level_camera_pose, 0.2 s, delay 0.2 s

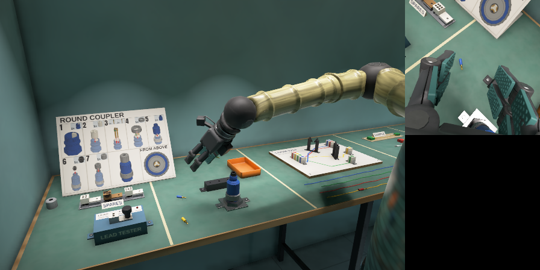R -16 333 784, -49 76 44, 65 -2 76, 60. Camera 496, -1 31 95, 100 2 0
R496583446451576544565498576060

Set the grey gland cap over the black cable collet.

R471584445447579531549498587060
